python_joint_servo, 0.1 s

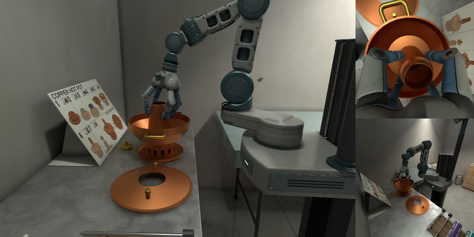R joints 41 -29 -15 136 -14 46 56, 472 -112 993, 22 12 -97, 52 -85 2, 73, tips 0 -46 156, 46 0 157, 0 45 157, -48 0 157. Torso joints 590. Base. Camera 328 739 1223, 8 -96 -28, -100 -9 0
arm.servo_j([0.719, -0.498, -0.255, 2.376, -0.239, 0.809, 0.984])
arm.gripper.move(0.073)
arm.move_thumb(0.000, -0.046, 0.156)
arm.move_index(0.046, 0.000, 0.157)
arm.move_middle(0.000, 0.045, 0.157)
arm.move_ring(-0.048, 0.000, 0.157)
torso.move(0.590)
base.move(0.000, 0.000, 0.000)

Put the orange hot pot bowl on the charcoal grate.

arm.servo_j([0.719, -0.498, -0.260, 2.376, -0.239, 0.811, 0.985])
arm.gripper.move(0.082)
arm.move_thumb(0.000, -0.052, 0.156)
arm.move_index(0.052, 0.000, 0.157)
arm.move_middle(0.000, 0.052, 0.157)
arm.move_ring(-0.054, 0.000, 0.157)
